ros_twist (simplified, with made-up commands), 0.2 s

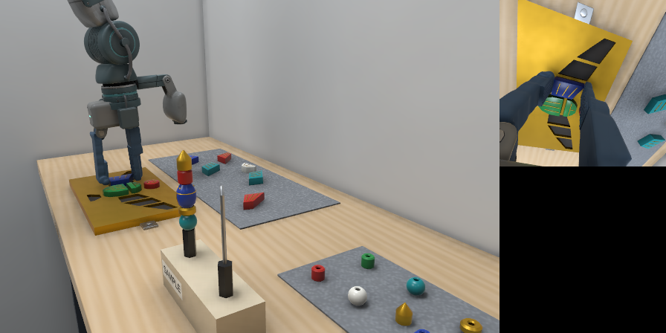R 496 -22 28, 5 -2 -100, 96 -29 5, 47. Base. Camera 84 -739 269, 69 67 -28, 69 -73 -2

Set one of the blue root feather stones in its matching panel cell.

twist: {linear: {x: 0.000, y: 0.000, z: -0.013}, angular: {x: 0.00, y: 0.00, z: 0.00}}
gripper: {position: 0.041}
cmd_vel: {linear: {x: 0.000, y: 0.000}, angular: {z: 0.00}}
